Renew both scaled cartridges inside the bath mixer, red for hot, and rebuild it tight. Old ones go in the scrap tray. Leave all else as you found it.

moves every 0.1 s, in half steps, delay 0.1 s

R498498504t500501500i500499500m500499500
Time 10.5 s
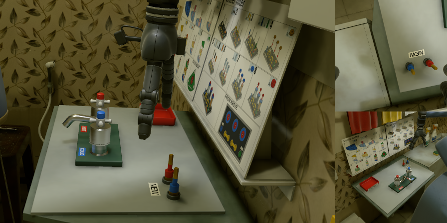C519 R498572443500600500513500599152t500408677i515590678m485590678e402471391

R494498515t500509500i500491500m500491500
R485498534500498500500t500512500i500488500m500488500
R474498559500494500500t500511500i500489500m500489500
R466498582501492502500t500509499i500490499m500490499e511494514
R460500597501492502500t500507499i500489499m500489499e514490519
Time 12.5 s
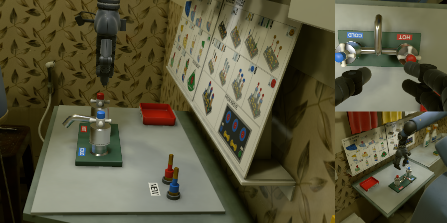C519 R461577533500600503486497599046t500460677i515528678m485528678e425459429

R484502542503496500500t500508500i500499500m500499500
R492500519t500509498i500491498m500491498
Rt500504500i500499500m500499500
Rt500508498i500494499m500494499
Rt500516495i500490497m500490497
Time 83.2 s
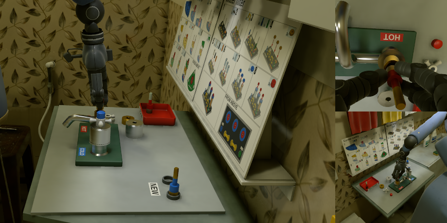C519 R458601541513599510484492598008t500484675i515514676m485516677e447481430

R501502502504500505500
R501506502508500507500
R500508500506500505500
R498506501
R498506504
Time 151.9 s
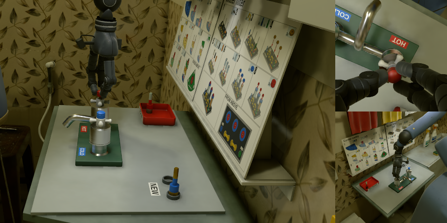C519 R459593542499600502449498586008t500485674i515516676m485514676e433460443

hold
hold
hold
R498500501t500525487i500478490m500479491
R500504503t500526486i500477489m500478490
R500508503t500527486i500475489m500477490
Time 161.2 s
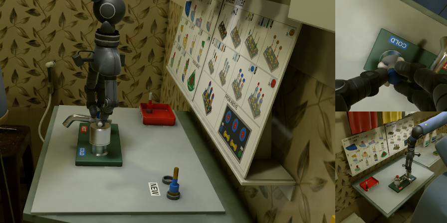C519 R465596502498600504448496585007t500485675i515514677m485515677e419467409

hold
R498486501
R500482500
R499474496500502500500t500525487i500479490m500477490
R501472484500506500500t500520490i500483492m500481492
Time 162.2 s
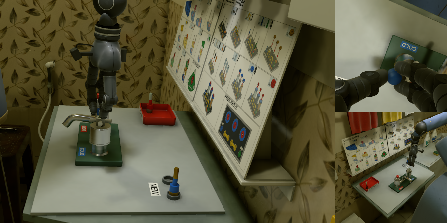C519 R467591490498600504457495590007t500485675i515514677m485515677e410468400

R505582444499524498500t500524488i500480491m500478490e512554456
R503596460497524500500t500527486i500477490m500476489e528558467
R501594474497522500500t500530483i500475488m500473487
R498582487499520498500e537578465
R498564494499516498500e535592457
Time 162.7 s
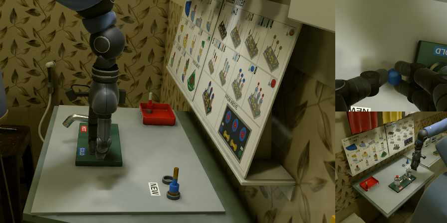C519 R469613476498600504477496597006t500485675i515514677m485515677e415481390

R499540498500510500500t500529484e525576467
R498520501t500521490i500482492m500481492e514546479
R498504504499502498500t500507497i500494498m500493498e506520491
R498500504t500499500i500501500m500501500e502512493
Rt500498500i500502500m500502500e498508494
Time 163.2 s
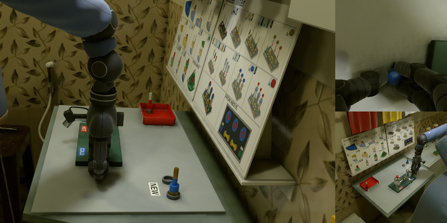C519 R469624474499600504486496599007t500485675i515514677m485515678e420496384

Rt500497500i500503500m500503500
Rt500497500i500504500m500503500
Rt500491501i500509500m500508500
Rt500489501i500509500m500508500
Rt500491501i500506500m500506500
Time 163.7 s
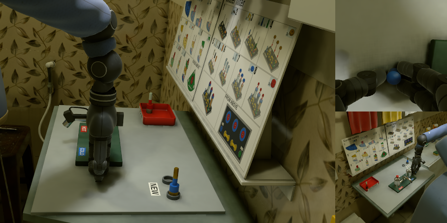C519 R469624475499600504486496599017t500480675i515520678m485520678e420497384

Rt500493501m500502500
Rt500495501
hold
hold
R498480501t500496502
R498460501t500497502
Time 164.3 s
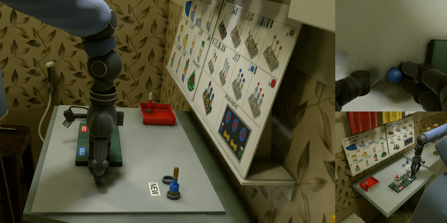C519 R469623475499600504486496599032t500471676i515525678m485526678e421497384

R498440504t500502500e474474495
R497432502500498500500t500498499i500506500m500506500e470468497
R500428503500492500500t500495499i500509500m500509500e471466501
R499430506498482501500e476468505
R498430511498474501500e480464513
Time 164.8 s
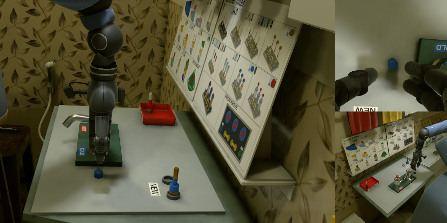C519 R469607475500600504481496598042t500466677i515531678m485531678e414489384

R497426520497466500500
R494426532497462500500
R491434544497462500500
R489448558497464500500e508460541
R486466568498464501500e519464548
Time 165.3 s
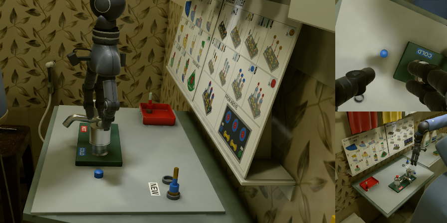C519 R468589482499600502451498587048t500464677i515534678m485535678e411478391

R486486575500462500500e527472550
R486504575499462498500
R487520570499464498500
R489532558500468500500
R490544537500476500500
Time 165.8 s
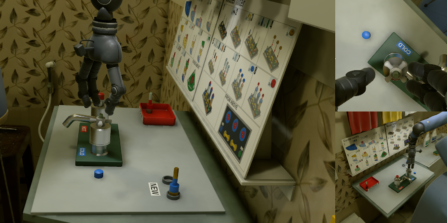C519 R464590501500600499425500566048t500464677i515534678m485535678e419470405

R493548518502486499500t500504500i500496500m500496500
R496538505502494499500t500505500m500495500e518522497
R498526501i500496500e510514497
R497512502t500503500
Rt500501500
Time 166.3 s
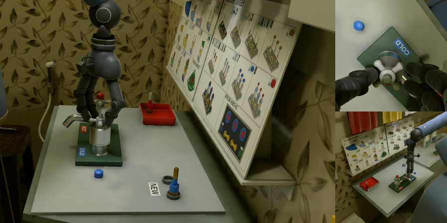C519 R464600504500600500419500559039t500469677i515531678m485530678e426474410

hold
Rt500504500i500497500m500496500
Rt500505500i500496500m500495500
Ri500496500m500495500
Rt500499500i500496500m500495500
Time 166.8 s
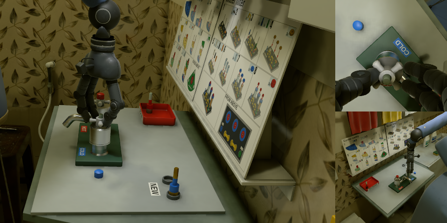C519 R464600504500600500419500559033t500472677i515528678m485527678e427474409

Rt500501500i500500501m500499500
R500498503t500507498i500497499m500496499
Rt500514496i500494498m500493498
Rt500516495i500490497m500490497
Rt500514495i500490497m500489496
Rt500514495i500489497m500488496
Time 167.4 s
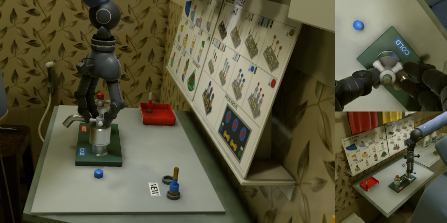C519 R464600504500600500419500559030t500473676i515527678m485526678e427474409

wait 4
R497498502
hold
hold
hold
R500486503
R500470503
R498454501500502500500
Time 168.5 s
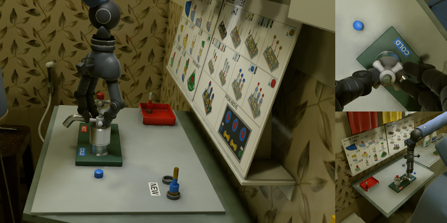C519 R464599504500600500419500559030t500473676i515526678m485525678e426474409

R503446498500504500500
R520452490500512500500e477484492
R539464479500520500500
R557480465500526500500
R569494456498532501500
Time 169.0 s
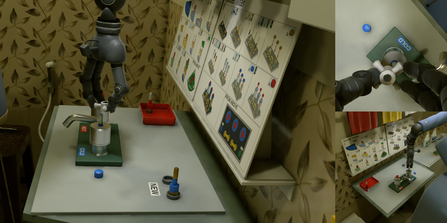C519 R468588501500600500424500566030t500473676i515526678m485526678e420470407

R571514455497534500500e514522489
R566532458499536498500e520528490
R557556465499536498500e530540487
R546574471498536497500e539552489
R534586479498536497500e542558489
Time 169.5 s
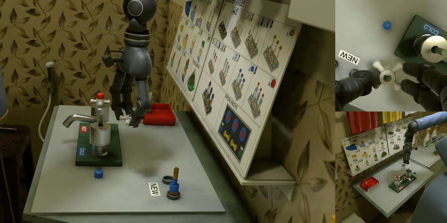C519 R486594490499600500448499586030t500473676i515526678m485525678e425476405

R522590486499536498500e540560487
R514586492499534498500e537556490
R508576497499530498500e531550492
R503554500500522497500
R498536501500514497500
